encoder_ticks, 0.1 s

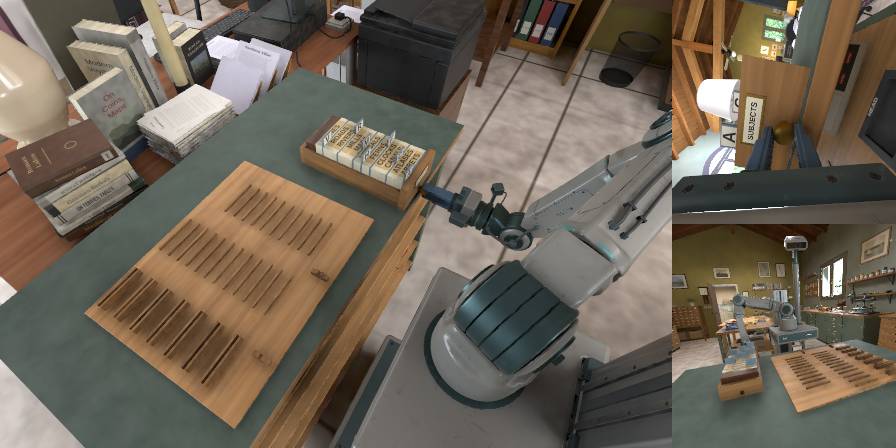R joints 113 72 22 121 79 68 68, 274 -357 17, 100 -3 1, 0 -27 -96, 25. Torso joints 566. Base. Camera 156 260 697, 32 -50 -81, -86 -52 -2
3339,2862,2295,3426,2947,2822,2821,25,566,0,0,2048

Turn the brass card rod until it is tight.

3318,2859,2272,3423,2967,2848,3134,22,566,0,0,2048
